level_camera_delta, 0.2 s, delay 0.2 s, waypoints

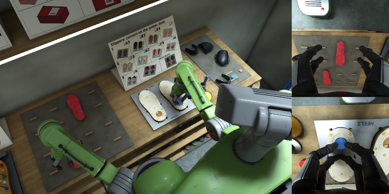R 176 1142 730, 0 100 0, -86 0 -51, 15, tips 18 -13 147, 18 19 147, -18 4 146, -18 -7 146. L -320 1010 350, 1 100 0, -86 1 -51, 95, tips 19 56 147, 18 -55 147, -18 -56 146, -18 56 147. Base. Camera 1192, 0 84 54, 100 0 0

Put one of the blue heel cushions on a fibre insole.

R500504500500500500485t500510496i500485495m500488495r500512494 L500500500500500501501t500500500i500499500m500499500r500500500 B500500500
